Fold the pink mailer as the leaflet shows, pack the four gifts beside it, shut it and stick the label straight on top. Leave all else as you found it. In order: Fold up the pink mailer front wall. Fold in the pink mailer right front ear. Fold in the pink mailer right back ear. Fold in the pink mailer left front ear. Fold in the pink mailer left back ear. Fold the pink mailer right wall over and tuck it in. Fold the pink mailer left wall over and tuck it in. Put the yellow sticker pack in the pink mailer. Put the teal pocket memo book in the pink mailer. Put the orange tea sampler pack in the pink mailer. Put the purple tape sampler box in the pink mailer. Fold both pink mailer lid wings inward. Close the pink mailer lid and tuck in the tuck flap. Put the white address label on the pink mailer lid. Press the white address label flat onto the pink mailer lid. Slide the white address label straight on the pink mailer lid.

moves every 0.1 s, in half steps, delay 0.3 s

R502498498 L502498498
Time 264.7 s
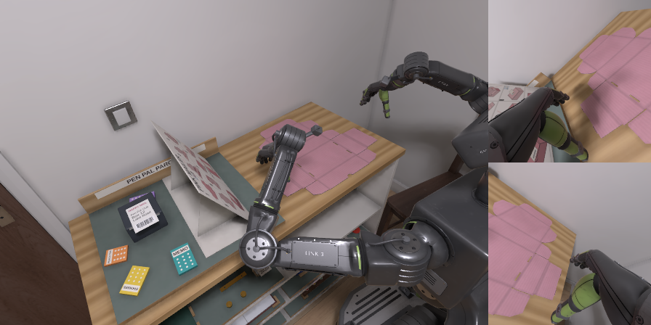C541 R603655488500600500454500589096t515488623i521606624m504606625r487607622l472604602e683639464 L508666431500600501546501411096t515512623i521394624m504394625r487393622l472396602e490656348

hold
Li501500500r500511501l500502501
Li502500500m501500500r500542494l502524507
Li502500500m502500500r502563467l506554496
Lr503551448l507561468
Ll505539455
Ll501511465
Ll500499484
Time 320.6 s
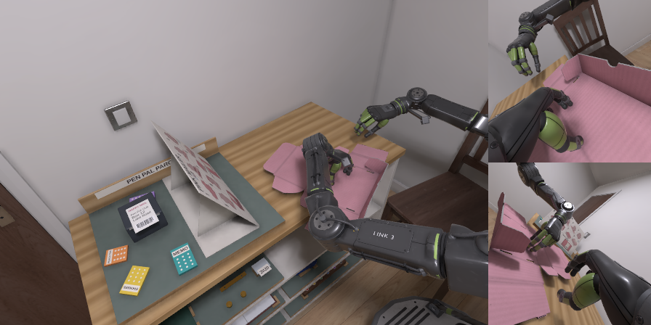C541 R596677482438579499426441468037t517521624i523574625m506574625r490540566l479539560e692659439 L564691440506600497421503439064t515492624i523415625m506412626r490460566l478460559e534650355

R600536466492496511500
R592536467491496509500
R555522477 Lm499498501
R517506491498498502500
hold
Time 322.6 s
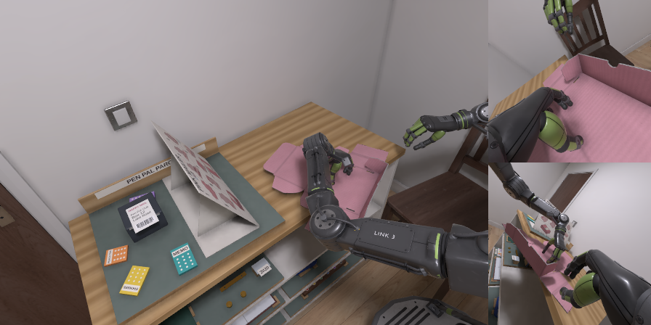C541 R624669449442582504418442505026t515527624i523568626m506568625r490540566l479539560e742645422 L564691441506600497421502439063t515492624i523415625m506414625r490460566l478460559e534650356

R464502467499516496500e469562499
R465504469499518496500e458584493 Lt501500500
R467504471499520496500e452582492 Lm499501501
R464504467499520494500e442578493
R446508452501526492500e404592495
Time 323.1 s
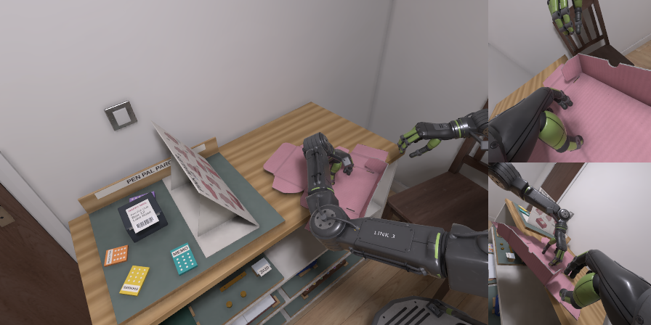C541 R616669440447584510418446517028t515525625i523568626m506568625r490540566l479539560e737649424 L564691441505600496421502439063t515492624i523415625m506414625r490460566l478460559e535650356

R426512433500536490500e354610487
R422514433501536492500
R433516446501532492500
R452524467501520494500
R468530491502510498500 Lm500502502
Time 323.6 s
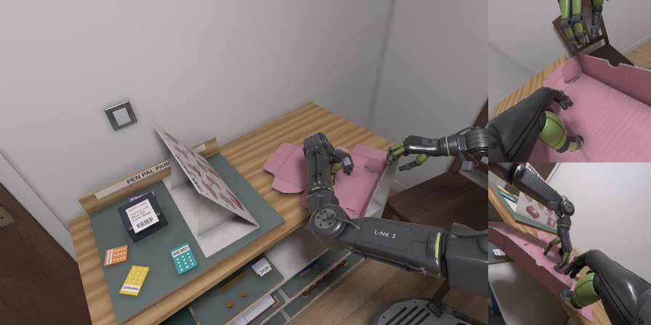C541 R603671428455587521423451540028t515525625i523568626m506568625r490540566l479539560e714674422 L564691441505600496421502439063t515492624i523415625m506414625r490460566l478460559e535649356

R481536505 Lt500501501
R485538510
R491526508 Lm499502501
R496510503 Lt499500500
hold
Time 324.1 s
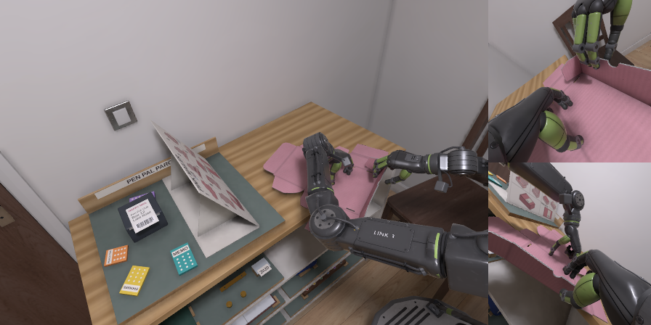C541 R592679424461588527427453550028t515525625i523568626m506568625r490540566l479539560e693686414 L564691441506600497421502439063t515492625i523415625m507414626r490460566l478460559e535649356

Lt500500499
hold
Lt500500499m499503500
hold
R500496500
Lt500500501
Lm500503501
hold
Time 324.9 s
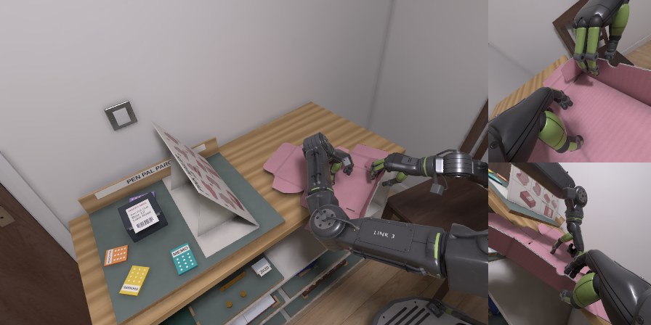C541 R591682425461588527427453550028t515525625i523568626m506568625r490540566l479539560e694686413 L564691441506600497421502439063t515492624i523415625m506414625r490460566l478460559e535649356

hold
R500498498497500494500t500506500i500494500m500495500
R500496498494500491500
R498494498492500489500t500506500i500493500m500495500 Lm499504501
R497494496492500489500t500505500i500493500m500495500
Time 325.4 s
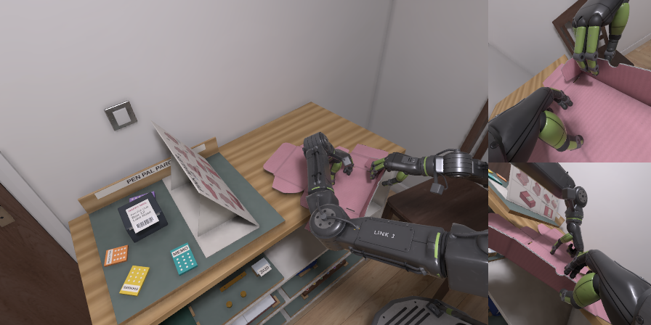C541 R591681425461588527427453550028t515525625i523568626m506568625r490540566l479539560e694686413 L564691441505600496421502439062t515491625i523415625m506414625r490460566l478460559e535649356

R497494496494500489500t500505500i500493500m500495500
R498494498494500491500t500505500i500493499m500495500 Lt500501499
R500496498t500505500i500493499m500495500
Rt500505500i500494500m500495500
Rt500505500m500495500
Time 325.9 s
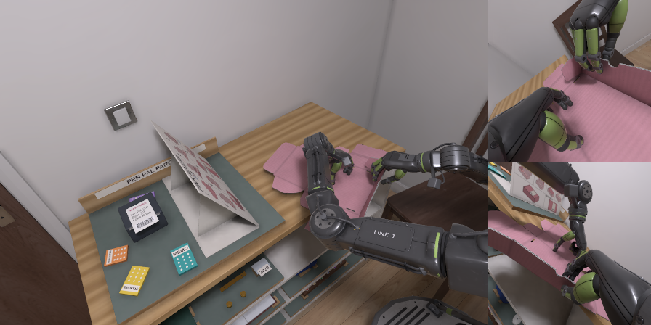C541 R591681424470593521423463553010t515534625i523558626m506560625r490540566l479539560e688684416 L564691441505600496421502439062t515492625i523415625m506414625r490460566l478460559e535649356

Rt500500499i500500499m500495500
Rt500507498i499495498m500499499 Lt500499501
Rt501517493i498490496m500495496r500500497l500500498 Lm500504501
Rt503528489i497488495m499492495
Rt503529487m499492495r500500497l501500497
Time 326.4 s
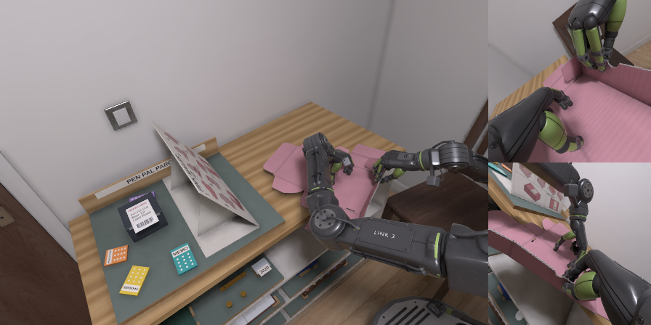C541 R591681424472594519423466553000t515537625i524553626m506553626r490540566l479539560e687684417 L564691441506600497421502439063t515493624i523415625m506414625r490460566l478460559e535649356

Ri496489495r500500497l501501497
Rr500500497
Rt503528488i497488495m500493497r500500497l500500498 L497510494
Rr500500497l500500498 L497492494t499500499
L497472494
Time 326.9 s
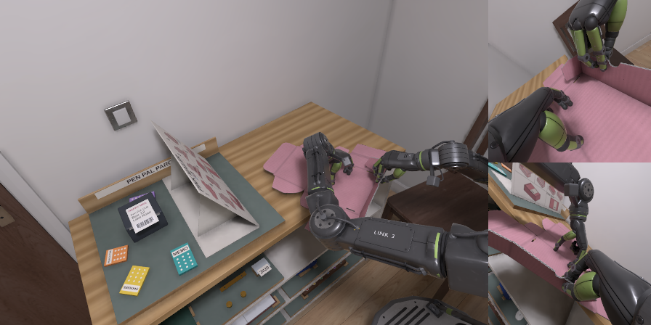C541 R591681424472594519423466554000t515538625i524550626m506551623r490540563l479540557e687684417 L564691441505600496421502439063t515492625i523415625m507414625r490460566l478460559e535649356

R502496498500502500500m499493496r500501497l500501498 L500468500498498502500m500501500
R502496498500504500500 L501480504500498502500m500498499
R502496500500508500500 L503492504502498502500m500497499
R502498502500512500500i494487494m499491495r499501499l500501498 L501496504502496502500t500500501
R502498502500514500500 L501496504502496502500
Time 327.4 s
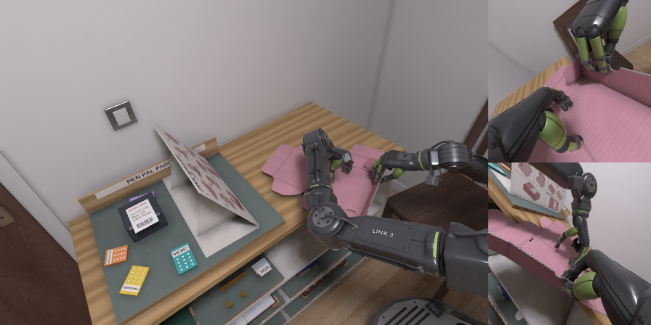C541 R591681425472594520423466554000t516539625i526551626m507552624r490540558l479540553e686684417 L563687441504600495421500438060t515492624i523415625m506418626r490460566l478460559e534647356

R503498504502518500500 L501496504502498502500
R503498504502520500500t504526488r500502499 L501496504502498502500e496490501
R503498504500520500500 L501496504502496502500e496492501
R503498506500520500500 L499494504503496504500
R501496506502520500500i497489495m498488493e477498498 L501494504
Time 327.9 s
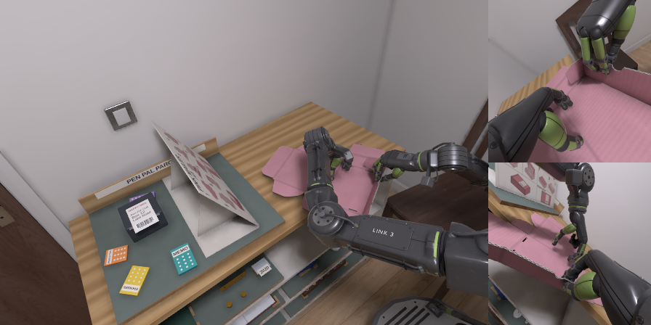C541 R591680426475594523430466563000t514539624i524550625m507553624r490541557l478542551e683685415 L563686442503600497423500436062t514492625i523415625m506415625r490460566l478460559e534647357

R501496504502516500500 L501496504502498502500
R501498504500514500500 L501496504502496502500
R501500504500510500500 L501496504502496502500
R500498502500506500500 L501494504502498502500
R502498500 L502496502
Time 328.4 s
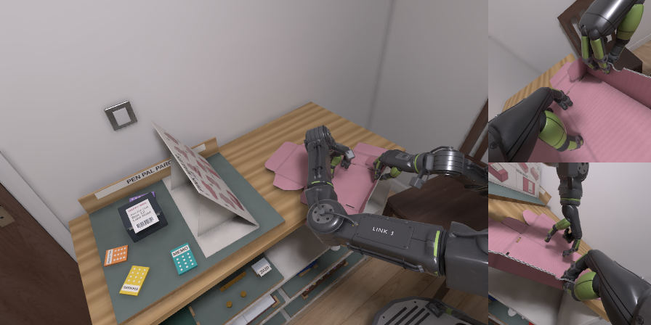C541 R592680427479594527442466574000t514540624i525549625m506554625r490543556l478542551e677686413 L563685443501600498424500435062t514492625i523415625m506415625r490460566l478460559e533646357

Rt506527488
hold
hold
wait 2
R504498499
hold
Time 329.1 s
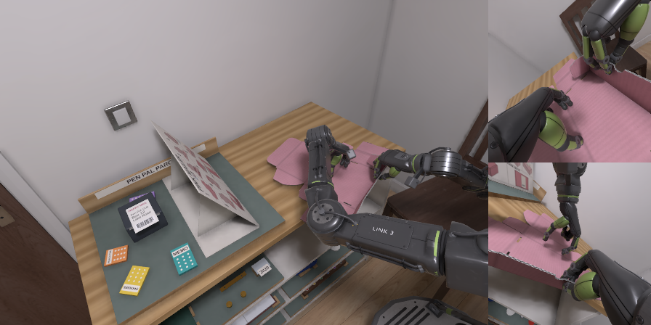C541 R592680428480594527446466577000t514539624i525549625m506554624r490543556l478542551e675686412 L563685445500600500426500433062t514492625i523415625m506415625r490460566l478460559e533645357

hold
R502498498
Rt507527488i495489495 L502498500
hold
R502498498502504500500
R502498500502506500500
R502498500500510500500
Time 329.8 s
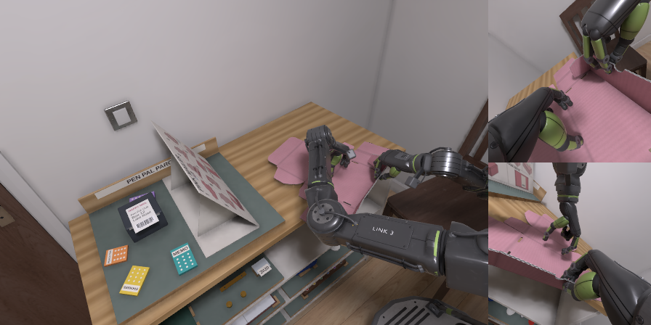C541 R592680428481594527446466577000t514539624i524550625m506554624r490543556l478542551e675686412 L563685445500600500426500433062t514492625i523415625m506415625r490460566l478460559e533645357

R502496500500516500500
R502496498500520500500
R502498498502520500500
R500498498502518500500
R500498500500516500500
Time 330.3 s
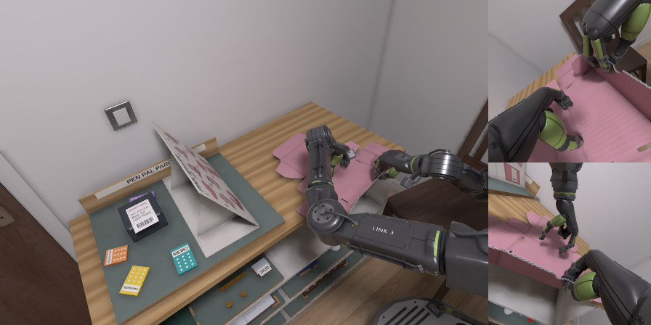C541 R592680428484594529454466582000t514539624i524550625m506554624r490543556l478542551e673687411 L563685445500600500426500433062t514492625i523415625m506415625r490460566l478460559e533645357

R502498500500514500500
R502498500500510500500
hold
hold
hold
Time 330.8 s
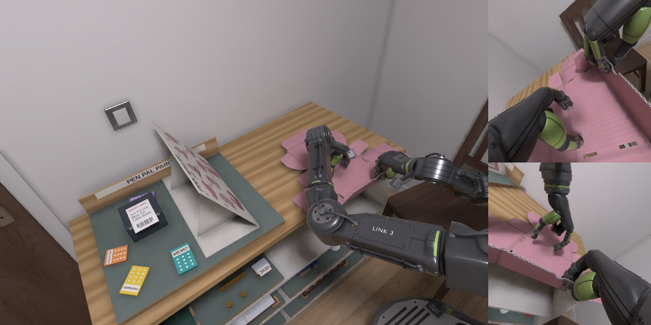C541 R592681428488594531467467588000t514539624i524550625m506554624r490543556l478542551e667687408 L563685445500600500426500433062t514492625i523415625m506415625r490460566l478460559e533645357

Rt504514495i498494497m500493496 L501516496500504500500
Rt500499500i500499500m500499500 L499534492500506500500
Rt500498500i500502500m500502500 L499536494500506500500
Rt500496500i500504500m500504500 L500526498
Rt501491499i500513499m500511500r500499502l500499501 L502514498
Rt501480499i500521500m500520501r500497503l501497503
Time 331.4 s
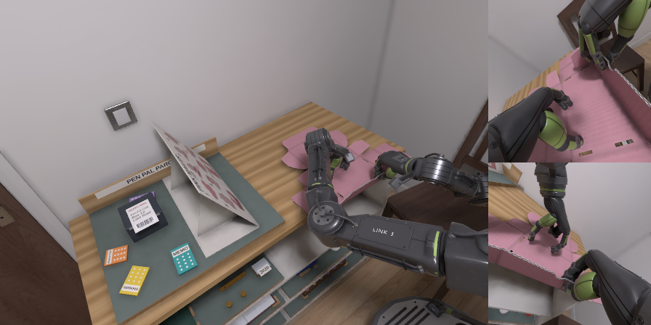C541 R592681428489594531468467589000t514538625i524551626m506554624r490543556l478542551e666687407 L563689444500600500424500435062t514492625i523415625m506415625r490460566l478460559e534647356

Rt501485500m500515501r500499505l501498505 Li500499500m500498501
Ri500512500r500499503
Rr500500502l500500502 Lt501499499
R502496500r500500503l500500502 Li501499500
R504482497r500501504
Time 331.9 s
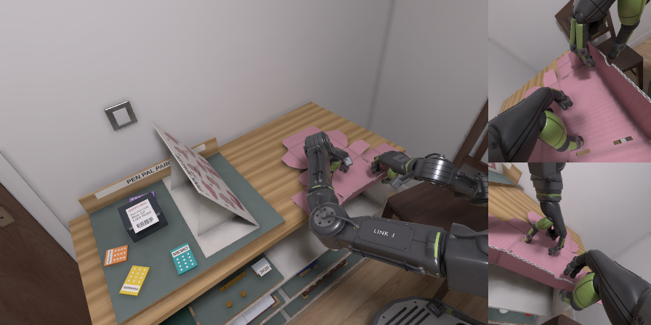C541 R592680428489594531468467589035t515521624i524570625m506572625r490541559l479539554e666687408 L562691444500600501423501436062t515493625i523415625m506415625r490460566l478460559e534648357

R505466495502498500500
R515448506502486500500r500500502l500500502 Lt500498500m500497501
R526440524502470498500
R541458554504450497500r500499501e583482560 Lt500498501
R549484579506434497500l501500501
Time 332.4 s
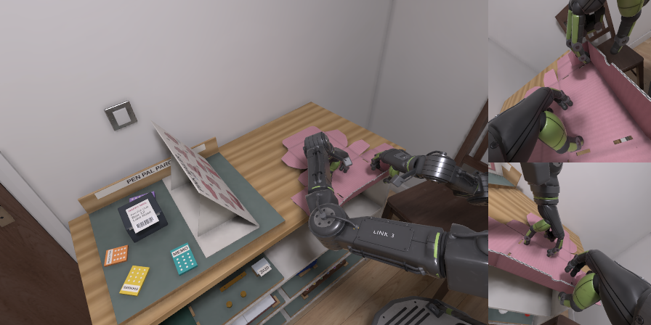C541 R593677428489594532467466588040t515519624i524574625m506574625r490542564l478539557e664686408 L562691444501600501423502436063t515493624i524415625m506415625r490460566l478460559e534649356

R547502594508426501500r500499501
R538512597509424505500 Li499500500
R527516593509432507500 Li499500500
R518518586508440509500 Lt500497500m500496501
R509520582508444511500
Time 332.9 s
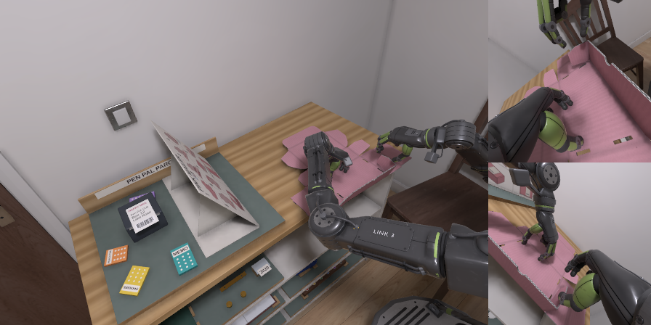C541 R602669443476593529429463560040t515519624i524574625m506574625r490541566l479539559e690680422 L562691444501600501423501436063t515493624i524414625m507415625r490460566l478460559e534648356

R502524577508452513500
R496528574508456513500
R489532569508458515500
R478534562509462517500 Li500501500m500495501
R473536557509466517500 Lt500496500
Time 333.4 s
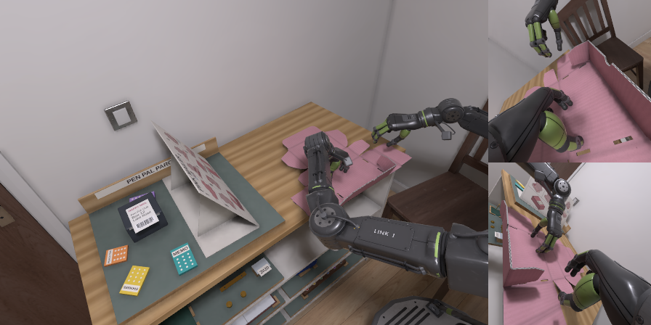C541 R605673464458589520411455512040t515519624i524574625m506574625r490540566l479539559e713666429 L562691444500600501423501436063t515493624i524414625m506415625r490460566l478460559e534648356

R471536549507470517500
R480536526506482509500 Lm500495502
R488532504
R497516496 Lm499494502
R500504498500502500500
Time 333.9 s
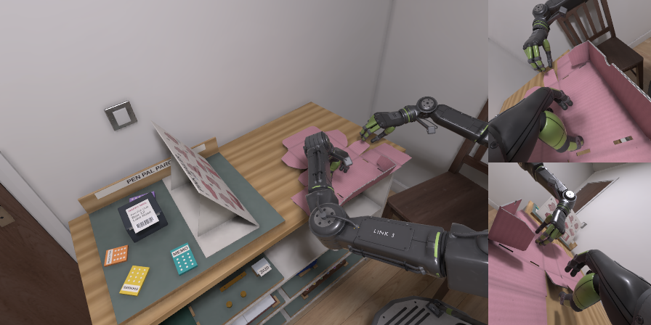C541 R599685482441580507421443477040t515519624i524574625m506574625r490540566l479539559e695667433 L562691444501600501423501436063t515493624i524414625m506415625r490460566l478460559e534649356

hold
hold
R489500492
R479500485
R475500484e496500499 Lt501496500
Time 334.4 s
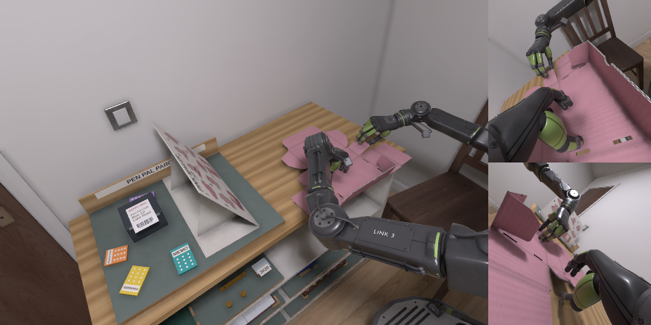C541 R597689483440579507422443474039t515520624i524574625m506574625r490540566l479539559e692668433 L562691444501600501423501436062t515492624i524415625m506415625r490460566l478460559e534649356

R479498485 Lm500493501
R486484490
R491470493500502500500
R489462492501502496500 Lt501496501
R477462485503500493500 Lm500494502
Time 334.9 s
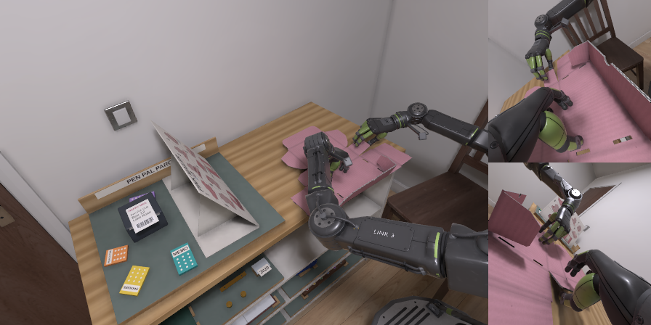C541 R593689480440580507422443474039t515520624i524574625m506574625r490540566l479539559e691668433 L562691444501600501423501436062t515492624i524415625m506415625r490460566l478460559e534649356

R467466481503500491500 Lt501497501
R464472477503500491500
R477484483t499502500
R491494493
R500498500500500500500t500503500 L504514497t500497499
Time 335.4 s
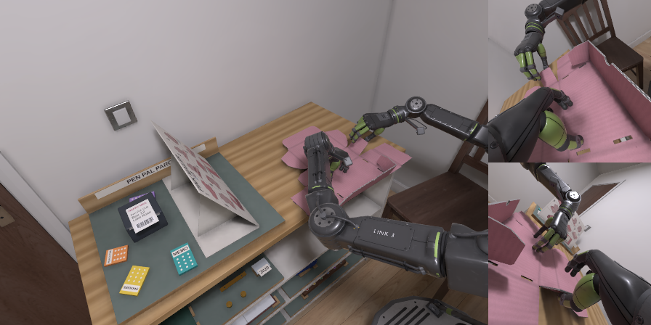C541 R587680477443582509419447474041t515518625i524574625m506574625r490540566l479539559e689665435 L562691444500600501423501436062t515492625i524415625m506414625r490460566l478460559e534648356

hold
R498498498t500503499 Lt500497499
R477498485501500494500 Lm499493501
R455498473504500489500 Lt500499500
R449508470
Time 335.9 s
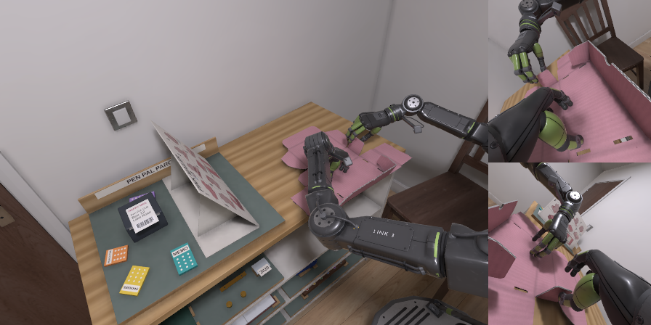C541 R584678475445583509418449474040t515519625i524574625m506574625r490540566l479539559e688664436 L562691444501600501423501436061t515491624i524415625m507415625r490460566l478460559e534649356

R455520471502500498500
R466534475
R475538482t501502500 Lt500500501m500493501
R486526490
Lt500501500m500492501
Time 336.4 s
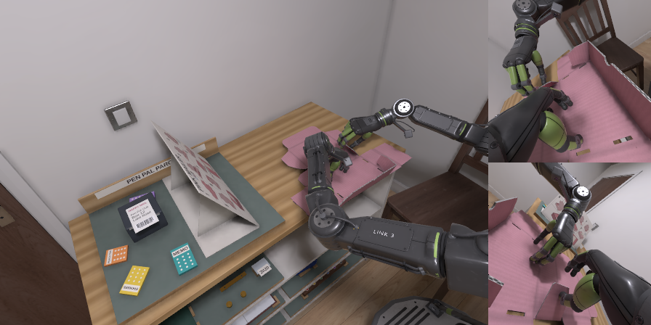C541 R574680469449585511416453473039t514520624i524574625m506574625r490540566l479539559e681663436 L562691444501600501423501436060t515490624i524415625m506415625r490460566l478460559e534649356

R509484505t501500501 Lt500501500m500494501
R518466509t501499501
R529458516 Lt500501500
R540462522498500500500t500498500 Lt500502500
R567472528495500507500e550492508
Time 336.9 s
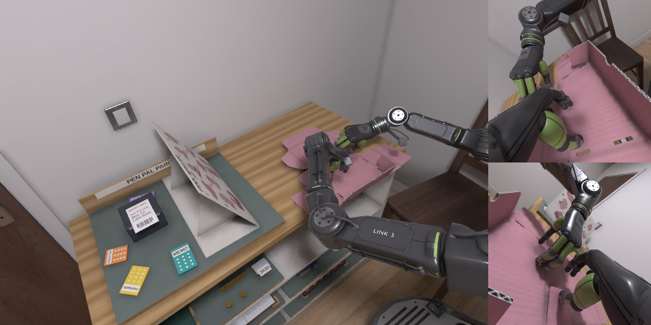C541 R571686467449585511416453473037t515522624i524574625m506574625r490540566l479539559e679665434 L562691444500600501423501436061t515491625i524415625m506414625r490460566l478460559e534648356

R594482529494498515500
R611492521491498520500 Lm500495501
R615496510487498522500 Lt500503500
R613502496487498522500
R609508486489498520500
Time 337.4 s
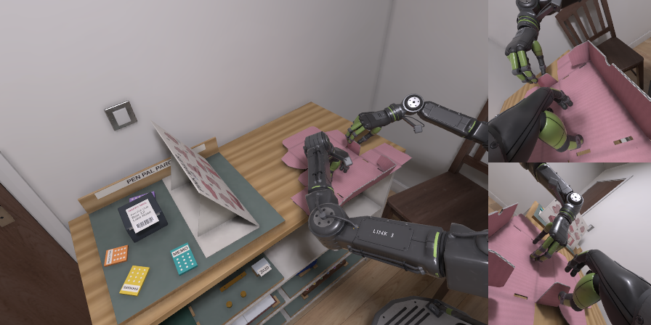C541 R586677473445583509418449474039t515520625i524575625m506574625r490540566l479539559e691664436 L562691444501600501423501436062t515491624i524415625m506414625r490460566l478460559e534648356

R603520475491496518500
R599530464490496516500
R596538456492496511500e573516440
R590538455493496509500e566510443 Lt500503500i500499500
R554524471495498507500e537508464
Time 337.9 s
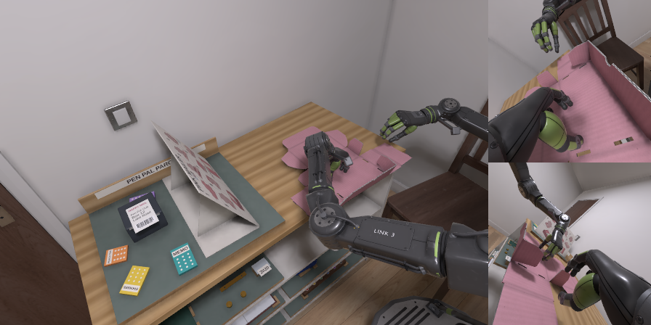C541 R617678472430572500430432478039t515520625i524575625m506574625r490540566l479539559e713671425 L563691444501600501423501436062t515491624i524415625m506414625r490460566l478460559e534649356

R516508489 Lm501495502
L499512496498500500500
hold
hold
Lm501494501
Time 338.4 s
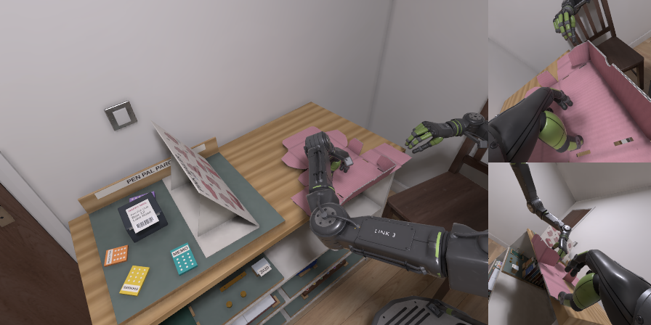C541 R635685463425566496436426480040t515519625i524575625m506574625r490540566l479539559e726674413 L563691444500600501423501436062t515492624i524415625m506414625r490460566l478460559e534649356

R497500496
hold
hold
Lm500493501
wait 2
R498520500
R496540501
R491542495
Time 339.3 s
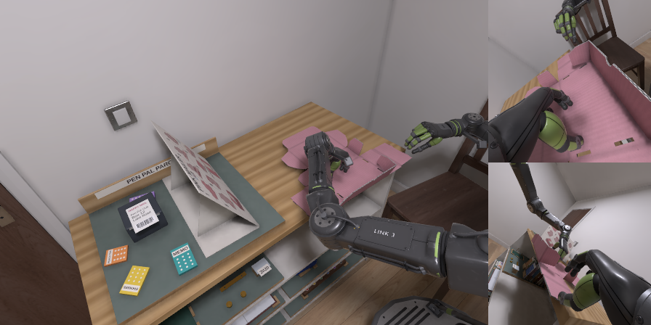C541 R634685463425566495436426480040t515519625i524575625m506574625r490540566l479539559e726674413 L563691444501600501424501435063t515492624i524414625m506415625r490460566l478460559e534649356

R489536492
R480524487
R471508484
R469498485
R476490488
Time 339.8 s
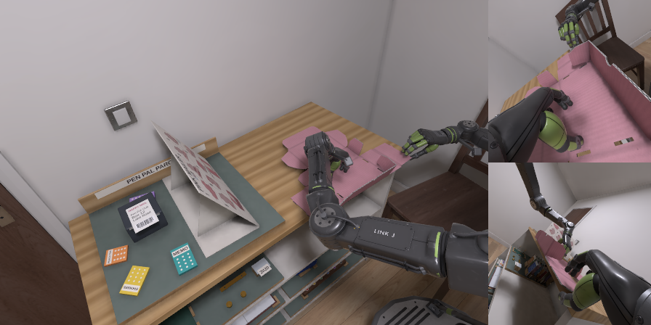C541 R633694463425566495436426480040t515519625i524575625m506574625r490540566l479539559e723678412 L563691444501600501424501435063t515492624i524414625m506414625r490460566l478460559e534649356

R487476492498496498500
R495458497496494499500e507480521
R495442497
R489432492
R477426485500502498500 Lt499501501
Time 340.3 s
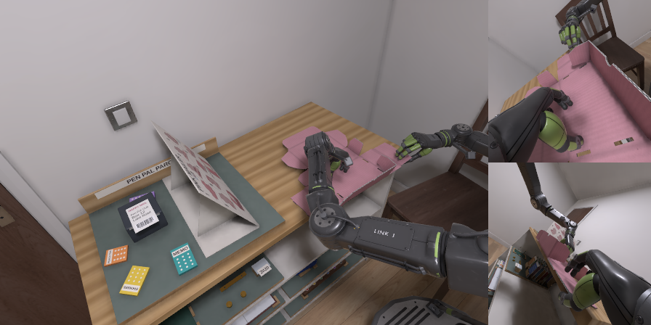C541 R627693460425566494436426480040t515519625i524575625m506574625r490540566l479539559e720679412 L563691444501600501424501435063t515492624i524414625m506414625r490460566l478460559e534649356

R468426479501504496500
R459432474501504494500
R452440469501504494500t500502500
R444452465501504494500t500503499e493476530
R439460461503506491500e485476533 Lt499501499m500495501
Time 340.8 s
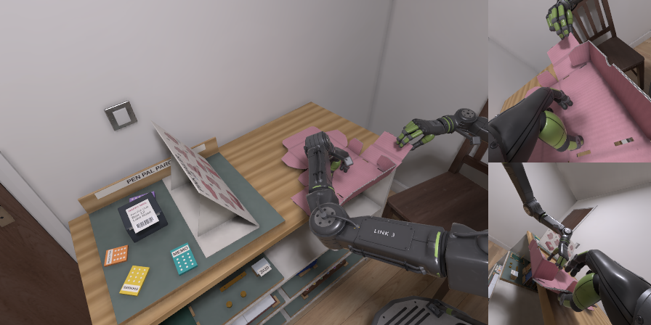C541 R622676457427568493434427481041t515518625i524575625m506574625r490540566l479539559e723673417 L563691444500600501424501435063t515492625i524414625m506413625r490460566l478460559e534649356

R437472462502508489500e478480530
R446482468503508491500t500503500e478484524
R491494493500502500500e499494504
R540502520499494508500 Lm500496502
R562514535497492509500
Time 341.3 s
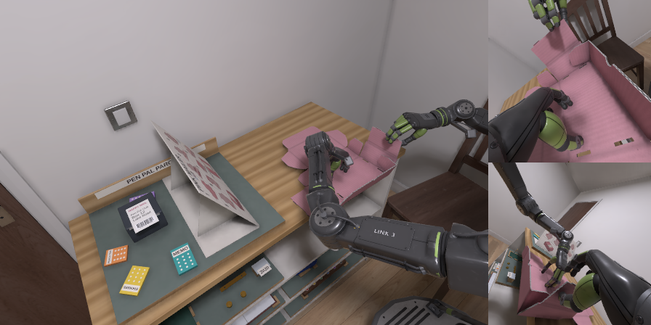C541 R607663448431573498429432483040t515519624i524575625m506574625r490540566l479539559e720667425 L563691444500600501424501436064t515492625i524414625m506413625r490460566l478460559e534649356

R560522535497494507500 Lt500501500m500497501
R556534534499494506500 Lm500497501
R552538534499496506500t500499500
R551524542
R550506547
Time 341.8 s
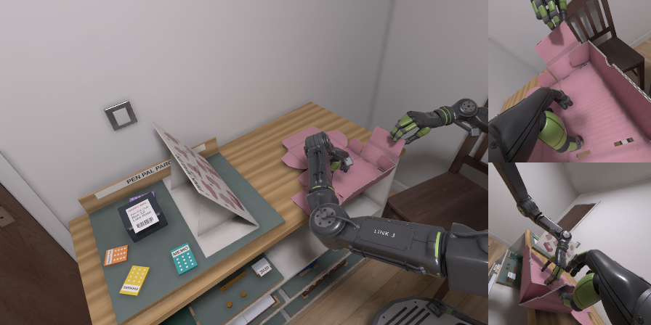C541 R615666453429571495431430482038t515521624i524575625m506574625r490540566l479539559e723668422 L563691444501600501424502436064t515493624i524414625m506414625r490460566l478460559e534649356

R531498529t500499500
R509498509 Lm500497501
Lt500499500m500497501
hold
Lm500498501
